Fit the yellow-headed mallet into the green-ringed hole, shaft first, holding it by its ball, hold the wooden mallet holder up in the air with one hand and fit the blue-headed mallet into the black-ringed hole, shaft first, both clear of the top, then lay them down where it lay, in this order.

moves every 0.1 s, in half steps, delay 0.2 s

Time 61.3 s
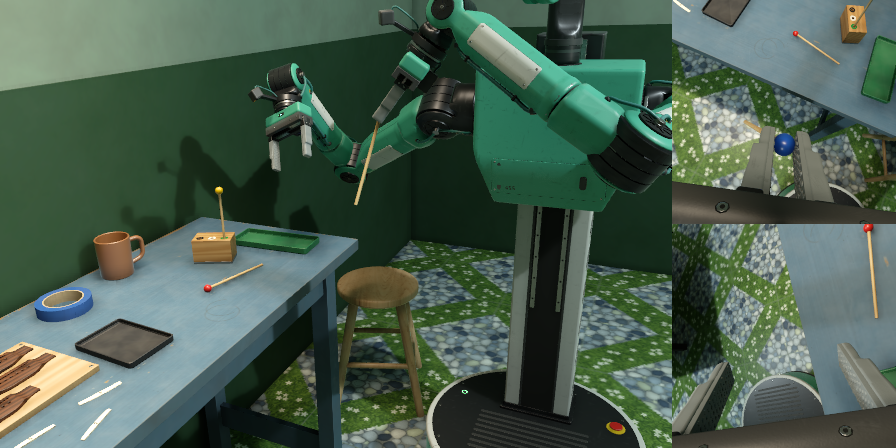C520 R469581583506578438422543545089e508604670 L515547523443581510519502598016e606551467

R425562531489484524500 L515462488524484481500e508458501
R424562528489484524504 L514464490523486483500e501474504
R425562527489484524500 L511474493518490485500e498482506
R425564527489484524504 L508482496512494491500e501480504
R425562527489484524500 L504488499506496496500
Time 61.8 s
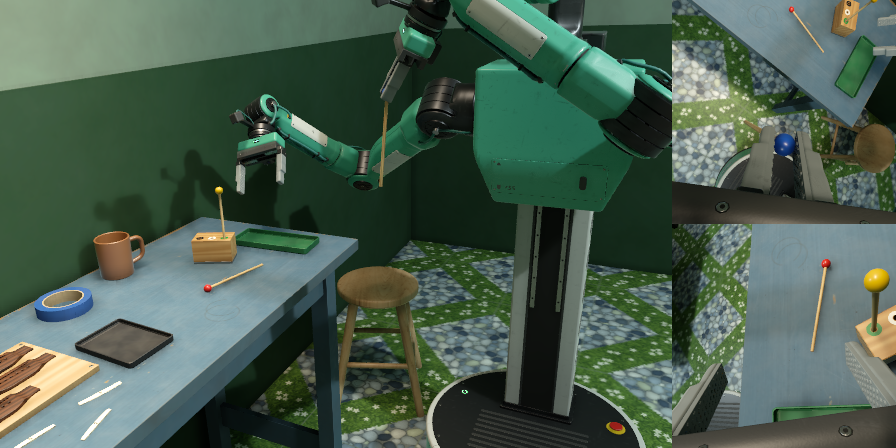C520 R446599592500571429407526526101e514610669 L518536519458588523500475597016e609538467

R427560525489484524504 L504496499
R431556522490486522500
R438552520493488521500
R454538516495490515500 L504498501
R469524510496494511500
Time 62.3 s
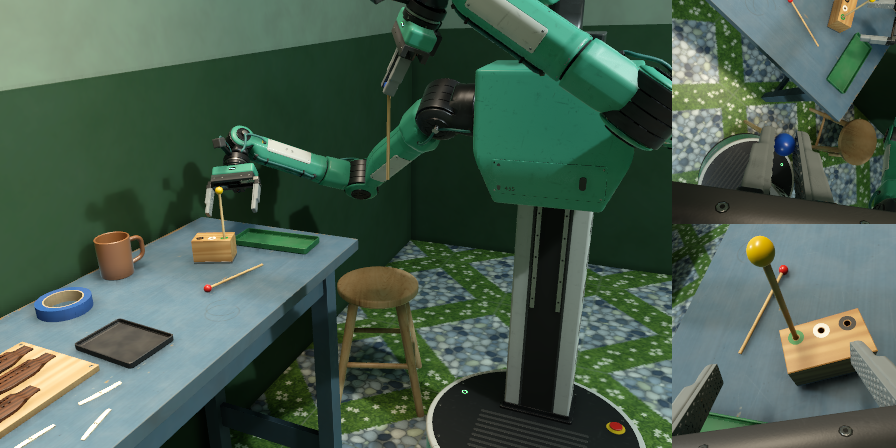C520 R427615598498563423401510511109e511615664 L519534518461588526495469595016e609536467

R485510505
hold
hold
hold
R500508487
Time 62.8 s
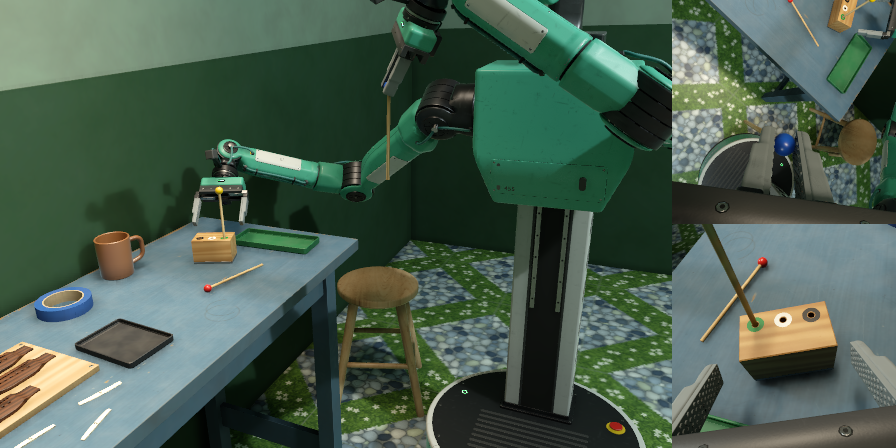C520 R417623601497560420400500504109e508615661 L519534518461588526495469595016e609536467

R499518474
R498528459
R498534453
R500534451
R500528458
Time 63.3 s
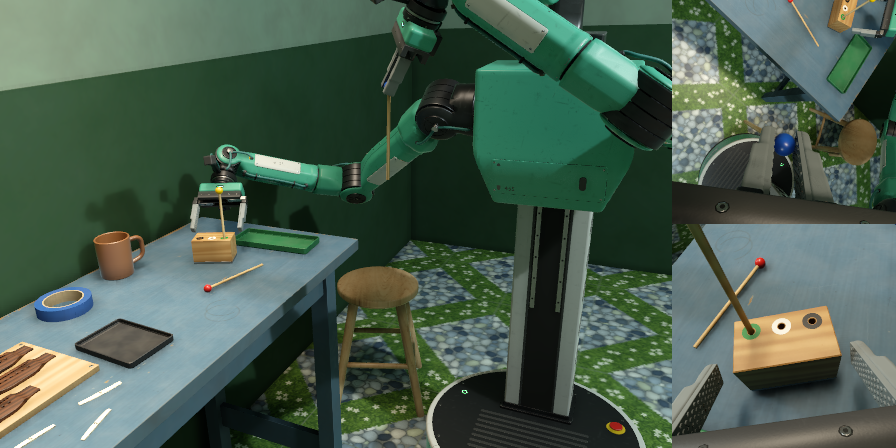C520 R417626596497560420400500504109e507617659 L519534518461588526495469595016e609536467

R501522468
R501514479
R503506491
hold
hold
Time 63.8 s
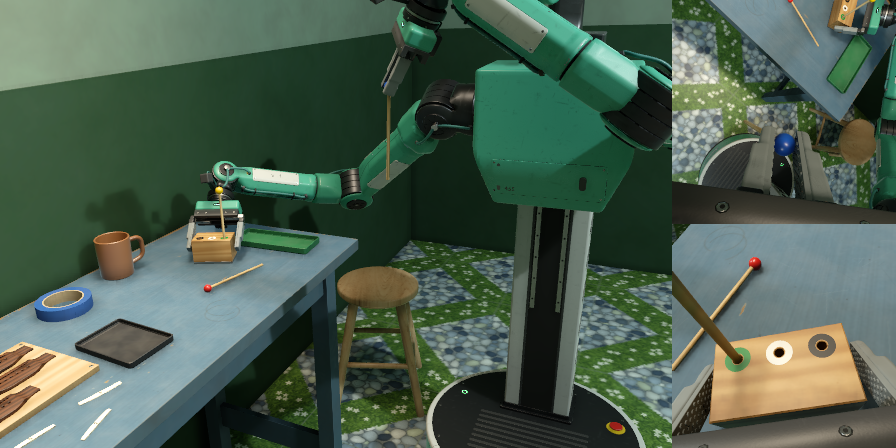C520 R416634586497560420400500504109e506620655 L519534518461588526495469595016e609536467

R502496501500498500460
R502498501500498500460
R502498501500500500460
R502498501500500500490
R502498501500500500490
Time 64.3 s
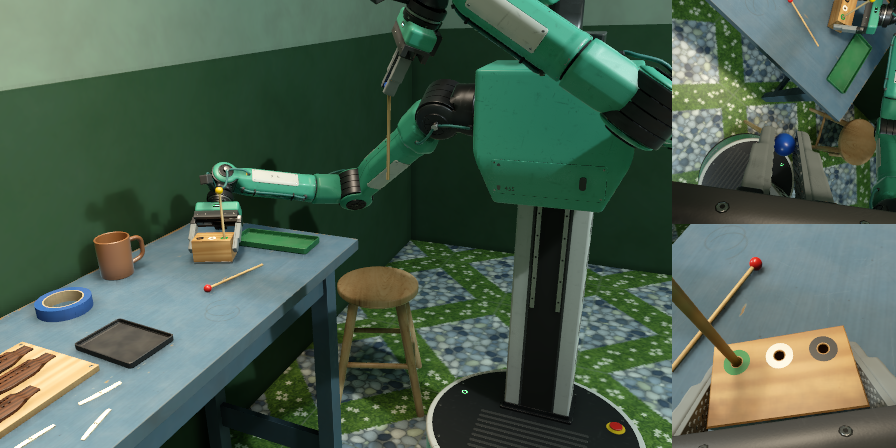C520 R416634585497560420400500504096e506619655 L519534518461588526495469595016e609536467

R502498501500500500490
hold
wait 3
R504480501
R507458498e492494497
R519436488499494502500
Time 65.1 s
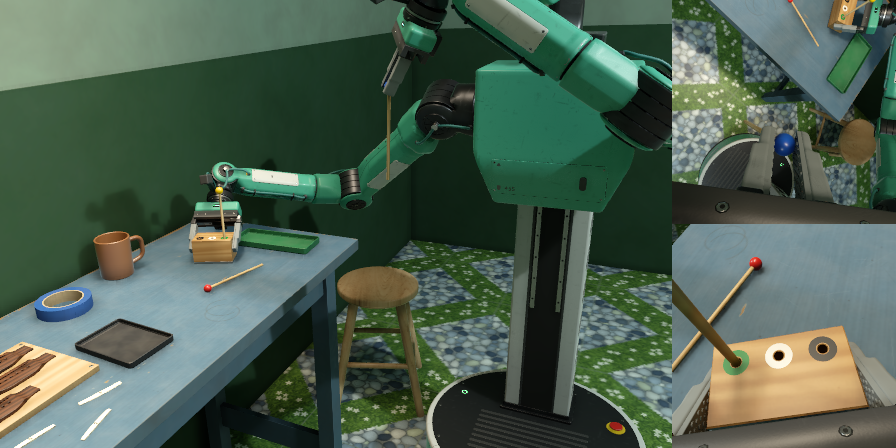C520 R416634585497560420400500504096e506620655 L519534518461588526495469595016e609536467

R538426477499486502500
R565438461499474502500
R584458449498466499500
R593474442498462499500
R595478442498462499500
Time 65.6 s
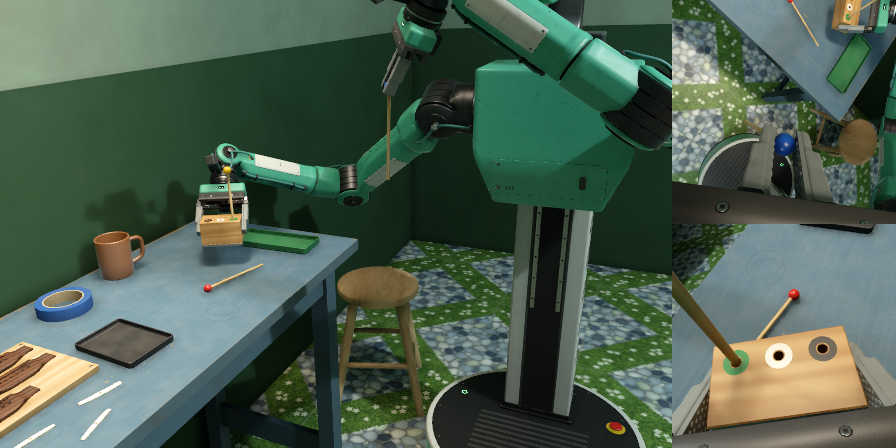C520 R426620579508560421400500490096e504617656 L519534518461588526495469595016e609536467

R597476441498462499500
R599476442500460500500
R597478443500460500500
R596478445498462499500
R597476443498462499500
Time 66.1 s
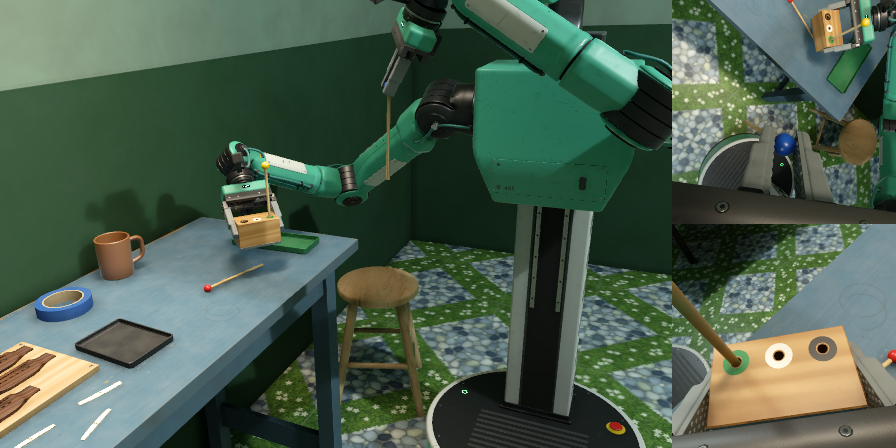C520 R452616563535560428410500456096e503616655 L519534518461588526495469595016e609536467

R597476443498462499500
R594478444500462500500
R594478444499460502500
R593476446497462501500
R594476444498462499500
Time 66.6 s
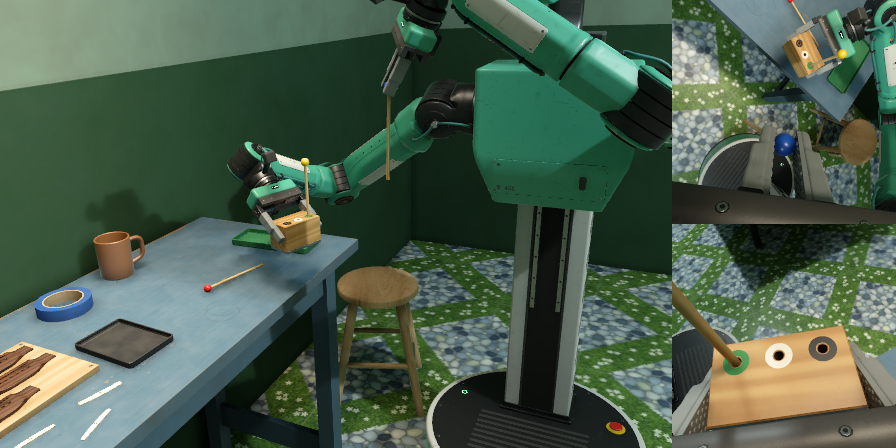C520 R477611548558560445431501428096e495614650 L519534518461588526495469595016e609536467

R593478446498462499500
R593478446498462499500e445476434
R594476444498462499500e448484420
R591476445500462500500e454492403
R586478450500464500500e469508396
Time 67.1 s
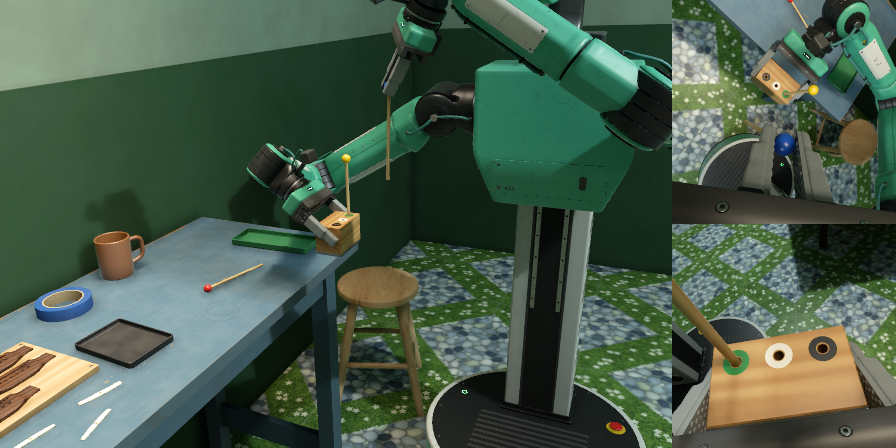C520 R502606533574560469461500408096e482608637 L519534518461588526495469595016e609536467

R578478453498468499500 L504500501
R562482462498476499500 L504512501
R542488477498484499500 L502526501
R521492488 L501542503
R508494496500498500500 L501552503
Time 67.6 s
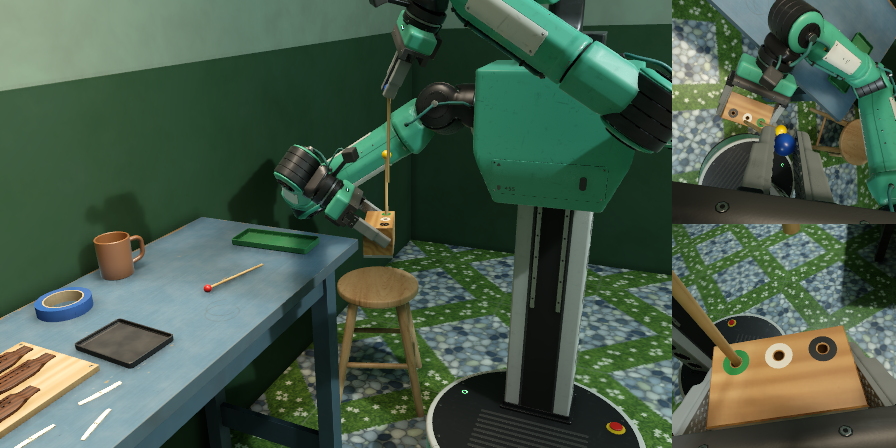C520 R521603522580560491488500401096e475609612 L519536518461588526495469595016e609536467

L502548501
L504536501
L504524501
L504516501
hold
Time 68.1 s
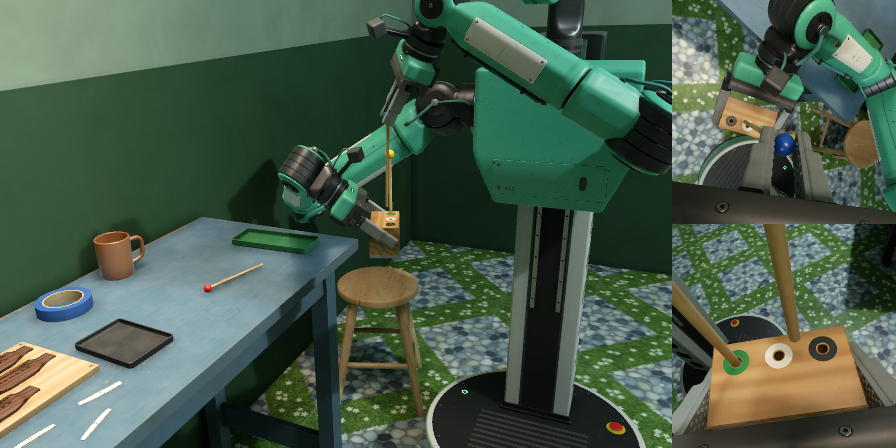C520 R523602521580560492490500400096e475610608 L518548518461588527495469595016e611544464

hold
hold
hold
L505504491
L508510484498500499500
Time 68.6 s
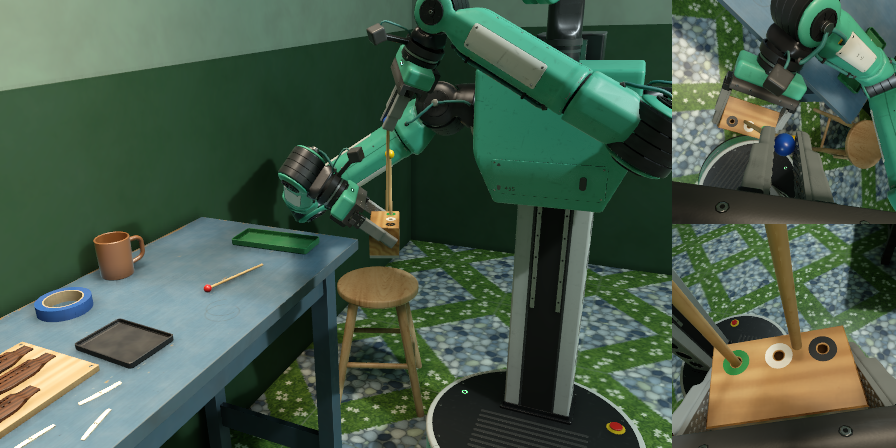C520 R522602521580560492490500400096e475610608 L518550518461588527495469595016e611545464

L509512482
L508510484
L505510491
L503510499
L502510501
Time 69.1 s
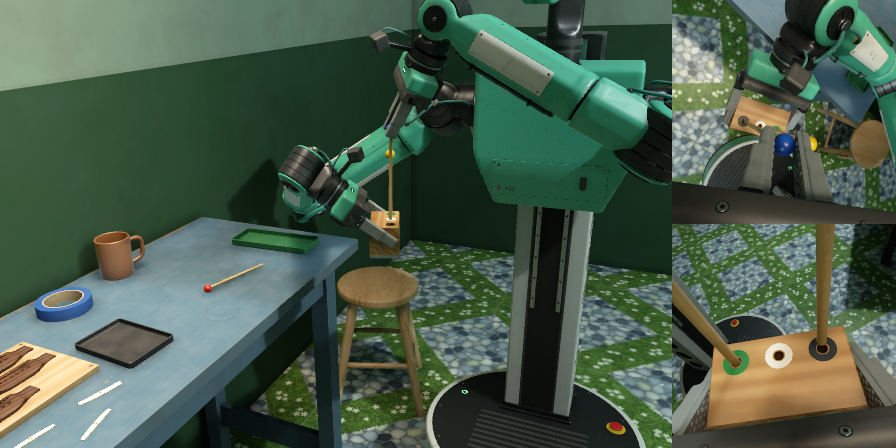C520 R522602521580560492490500400096e475610608 L519552514461589526495470595016e613547462

L504512501
L504512501
L504510501
L504506501
hold
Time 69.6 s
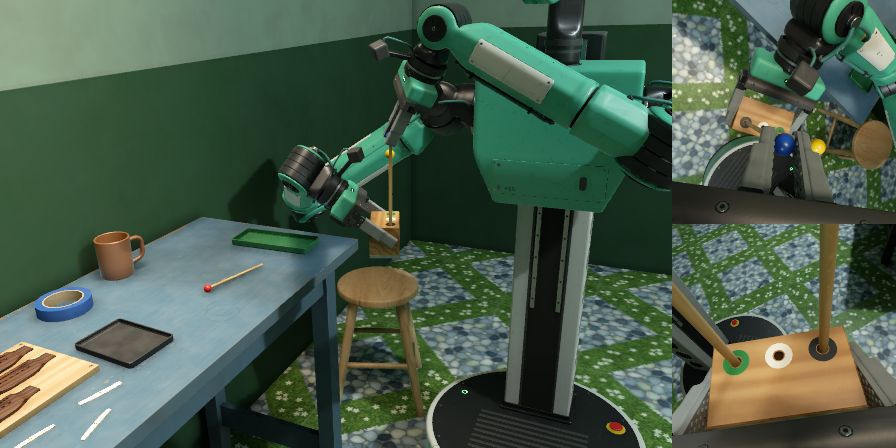C520 R522602521580560492490500400096e475610608 L519556514461589526495470595016e614549462

hold
hold
L504508501
L504520501
L504528501
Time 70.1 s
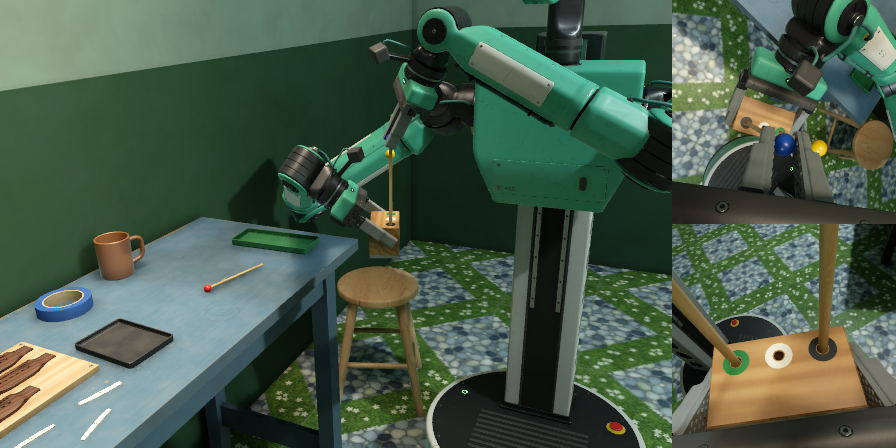C520 R522602521580560492490500400096e475610608 L519557514461589526495470595016e614550461

L503530499
L502530501
L504526501
L504520501
L504514501
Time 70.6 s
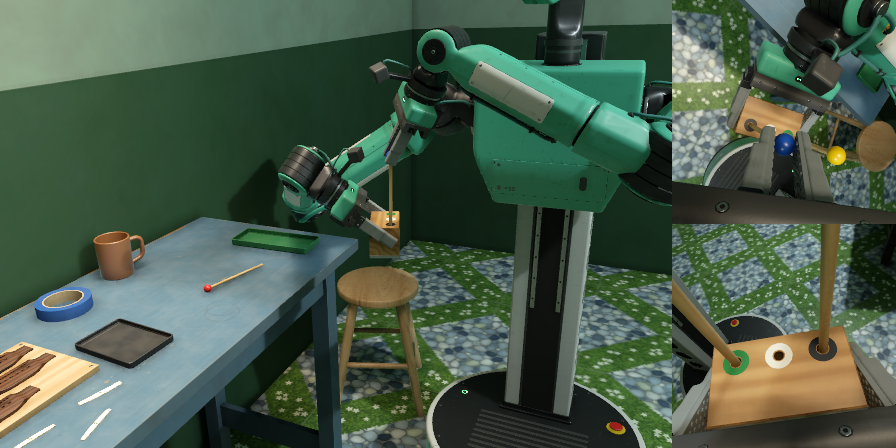C520 R522602521580560492490500400096e475610608 L519565514461589526495470595016e615555460

L504506501
hold
hold
L504500501500500500516
hold
hold
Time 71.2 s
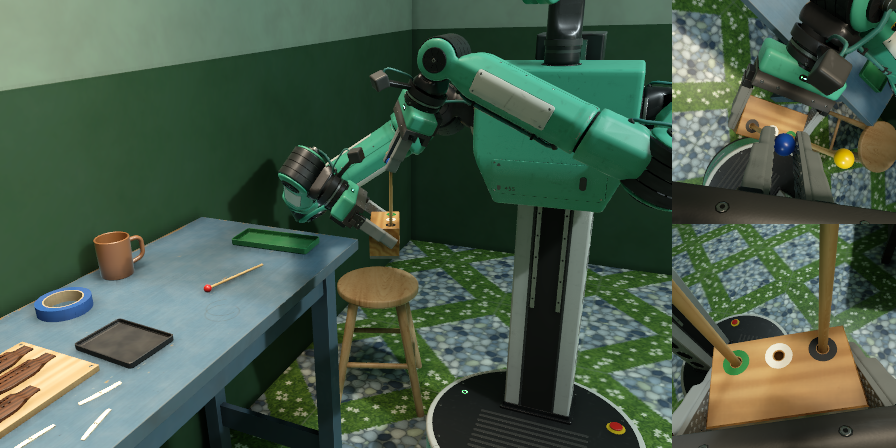C520 R523602521580560493490501400096e475610608 L519568514461588526495470595016e616557460

hold
hold
hold
L510482497
L518464491500500500507
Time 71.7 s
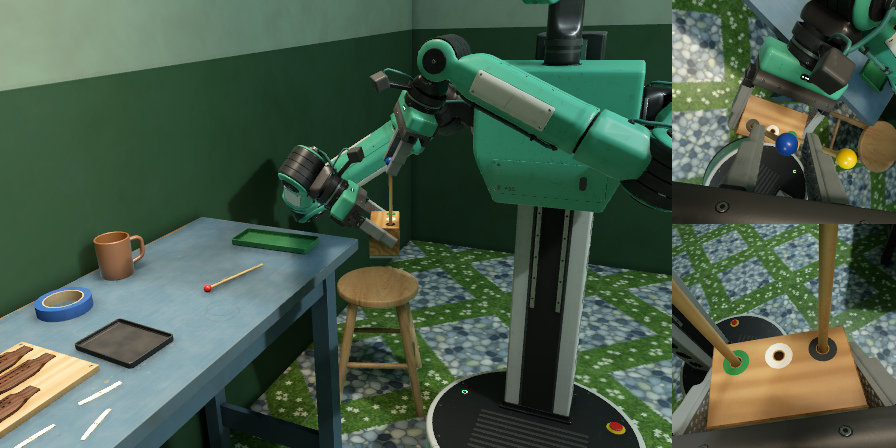C520 R522602521580560492490500400096e475610608 L519568514461588526495470595032e616557460

L528442487e508478494
R501496503 L535428480500500500527
R488500511500506500500 L537420479
R469504521500514500500 L536424481500500500510
R448508535500522500500 L528440487
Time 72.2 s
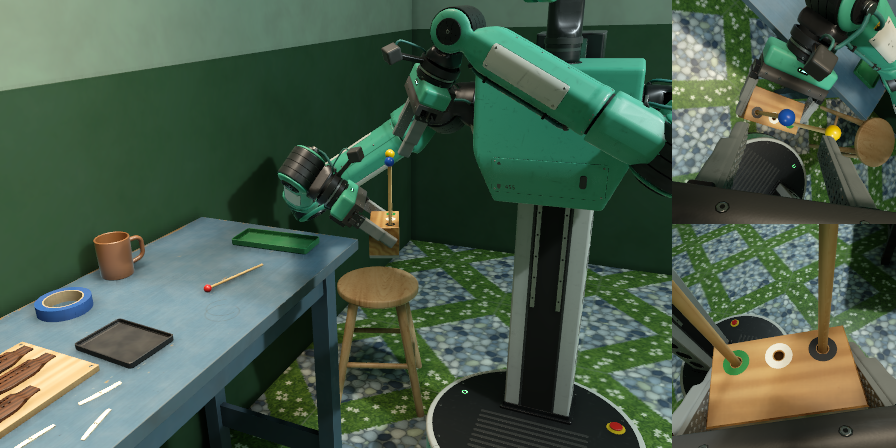C520 R522602521580560492490500401096e475610608 L525555510461589526495470595060e618552459

R431512546500530500500e508478598 L519460490
R420514552500534500500e521484603 L510478495
R415516555500536500500e534496595
R415516555502536501500e544510579
R415516555502536501500e549522564
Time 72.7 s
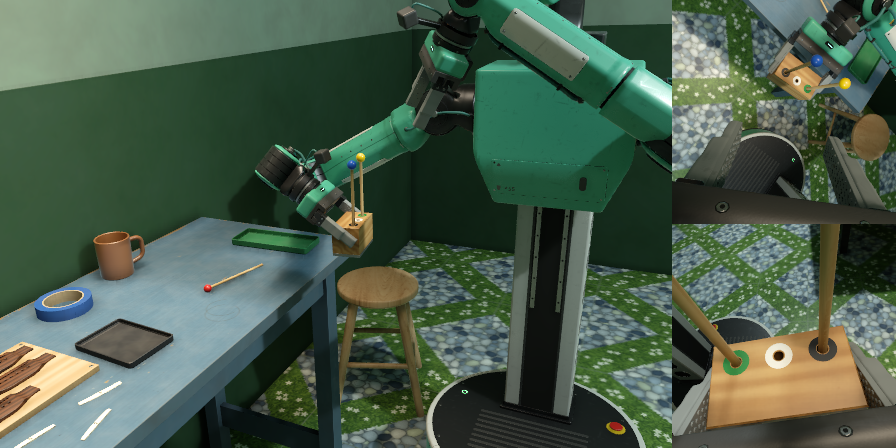C520 R507606530576559474468500405096e477605631 L530544507462589526495470595070e621544457

R412516556500538500500
R412516556500538500500
R412516558502538501500
R414516557502536501500
R412518556500536500500
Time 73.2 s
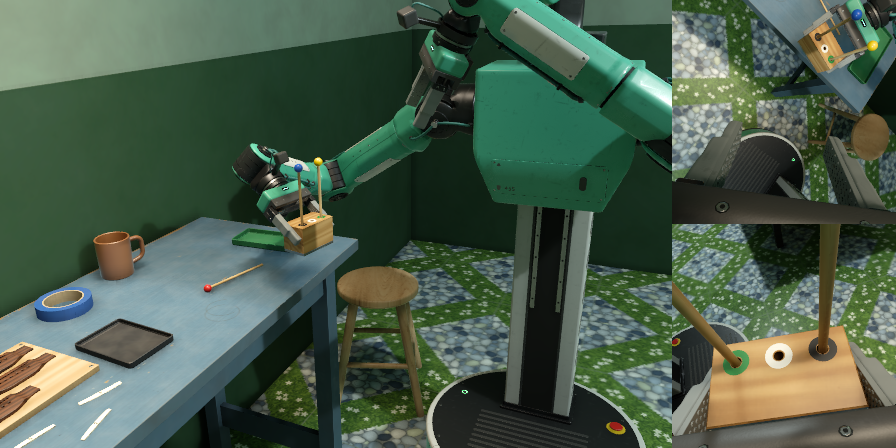C520 R480611546561559447435500424096e491610648 L530543507462589526495470595070e621544457

R412518556500538500500
R412516558500538500500
R412516558500538500500
R412516558500538500500
R412516556500538500500
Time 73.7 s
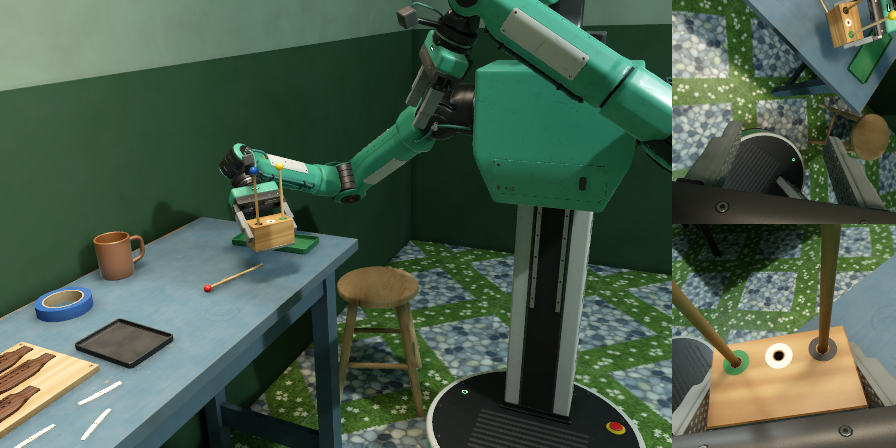C520 R455616561539560430413500451096e501615655 L530543507462589526495470595070e621544457

R410516557500538500500
R409518559500538500500
R411518560500538500500
R414518557500538500500
R431528546500530500500
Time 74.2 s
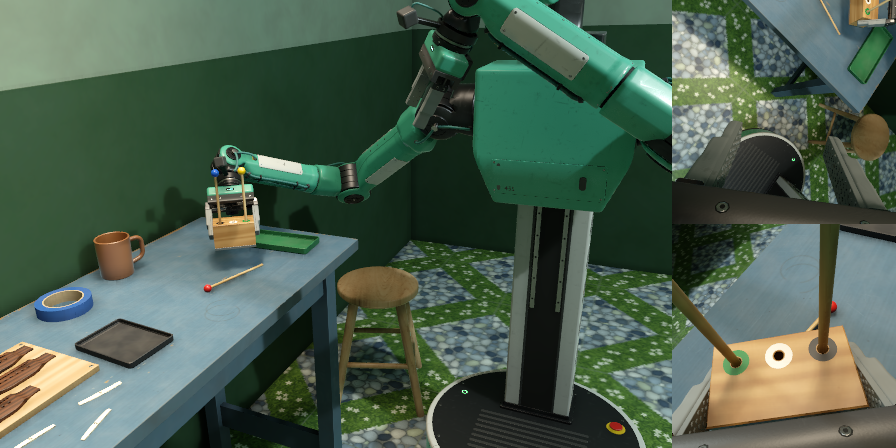C520 R430621576513560421401500484096e504616658 L530543507462589526495470595070e621544457

R453538532500520500500
R478540515500512500500
R497536503
R504526499 L506498502
R504514499
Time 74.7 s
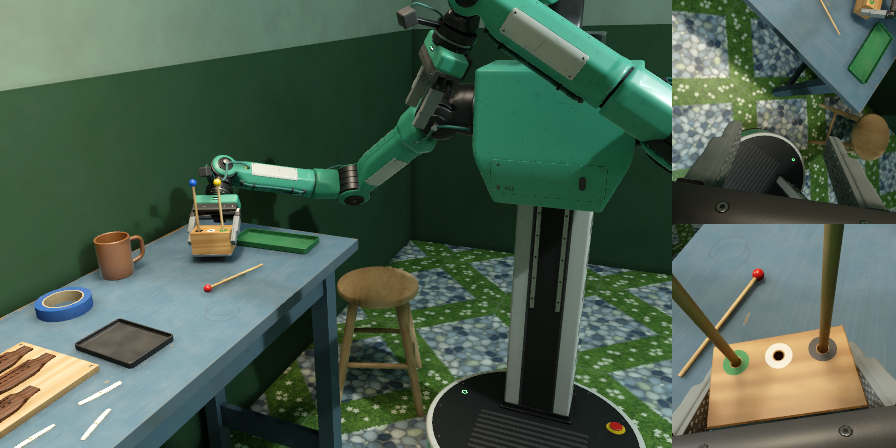C520 R416631585497560420400500504096e505617657 L530543507462589526495470595070e621544457

R504506501
hold
hold
R503498499500500500514
hold
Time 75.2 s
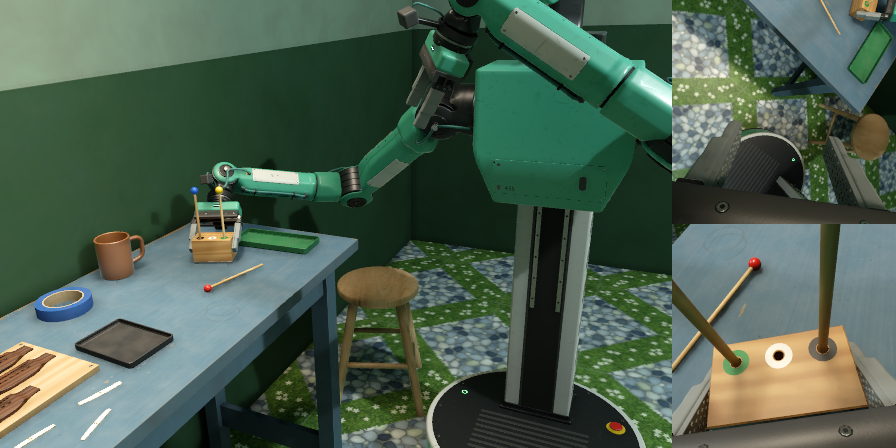C520 R416634585497560420400500504096e506618657 L530543507462589526495470595070e621544457

hold
hold
R503496503
R504488514
R503478527
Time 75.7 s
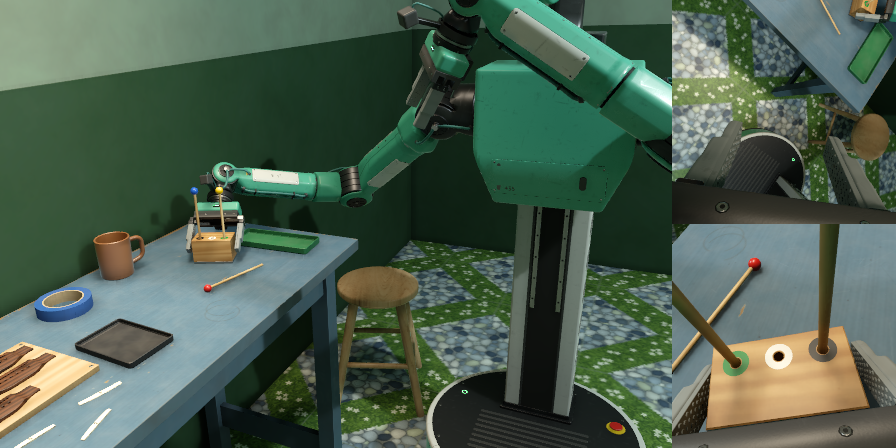C520 R416634585497560420400500504110e506618656 L530543507462589526495470595070e621544457

R504466542
R505458553
R505444557
R505436557
R503432552e493478514
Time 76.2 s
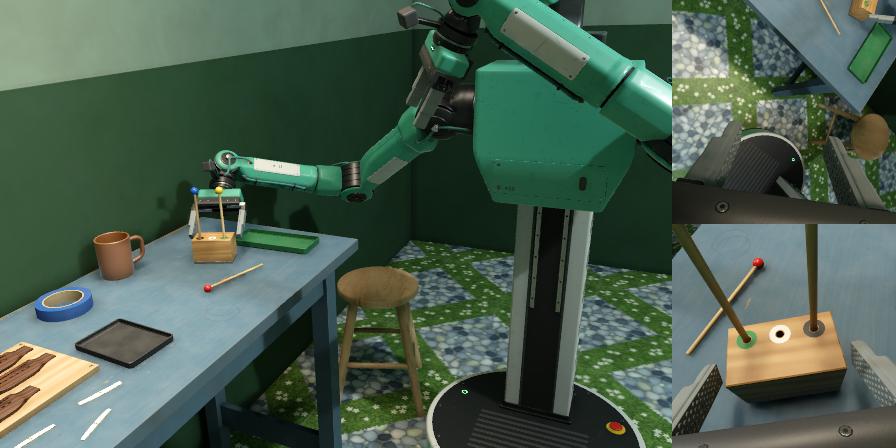C520 R416627595497560420400500504110e507616660 L530543507462589526495470595070e621544457

R504434544
R503448533
R503466520
R503482510
hold
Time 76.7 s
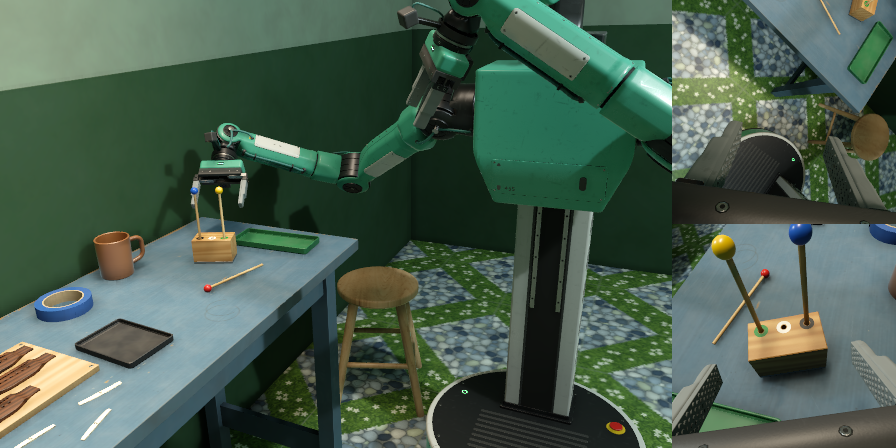C520 R417612606497560420400500504110e506610664 L530543507462589526495470595070e621545457

hold
hold
hold
hold
hold
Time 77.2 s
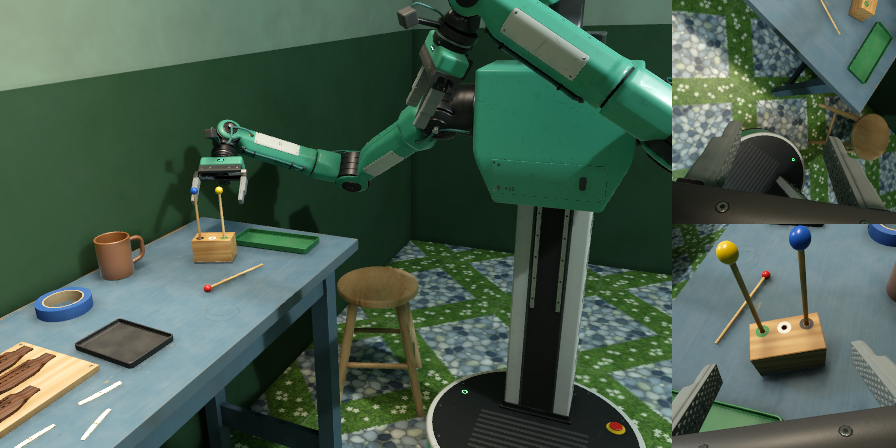C520 R417610607497560420400500504110e506609665 L530543507462589526495470595070e621545457

hold
hold
hold
hold
hold
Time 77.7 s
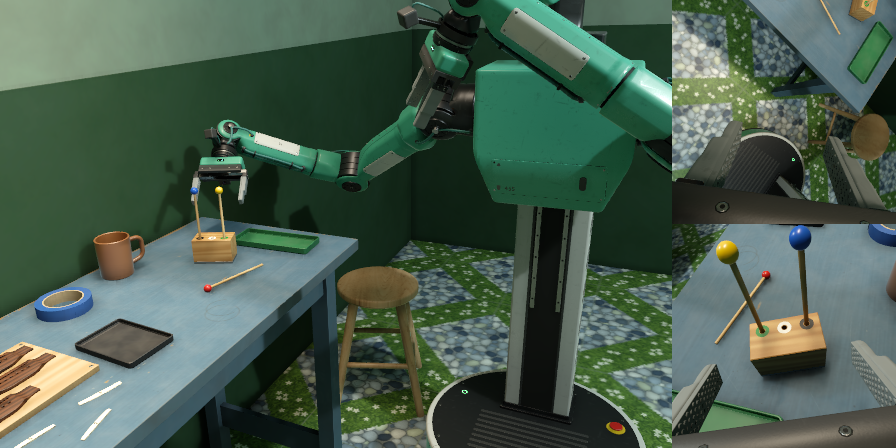C520 R417611607497560420400500504110e506609665 L530543507462589526495470595070e621545457

done
